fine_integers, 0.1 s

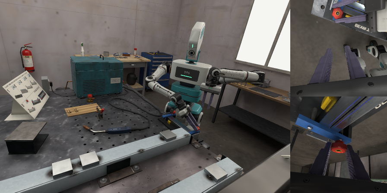R 452 228 91, -2 72 -69, -100 -3 -1, 37. L 359 241 230, 0 1 -100, -1 -100 -1, 31. Base. Camera 1529 366 719, -81 -44 -39, -51 85 10
45181,22794,9127,-17732,17191,7510,3742,35888,24075,22955,-31345,103,-28,3086,0,0,0

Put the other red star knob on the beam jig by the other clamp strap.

45186,22794,8830,-17726,17191,7514,4839,35958,24047,22983,-31348,103,-25,4785,-1,-2,0
